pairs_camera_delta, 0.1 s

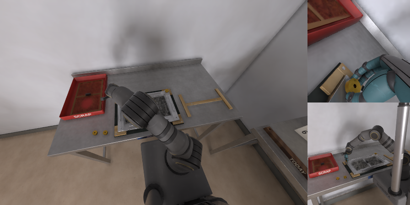R -250 -35 756, -1 59 81, -19 -80 57, 21, tips 12 23 104, 21 55 106, 5 57 103. Base. Head -12 54. Camera 629, 0 -58 -81

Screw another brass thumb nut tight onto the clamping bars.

position x=-2 y=-2 z=+0 rotation rx=+0.0 ry=+13.8 rz=+18.4 grip=-15 thumb thumb_x=+5 thumb_y=+15 thumb_z=-5 index index_x=-2 index_y=-10 index_z=-3 middle middle_x=+0 middle_y=+0 middle_z=+0 | base forward=+0 left=+0 turn_left=+0.0 | head pan=-0.1 tilt=+0.0
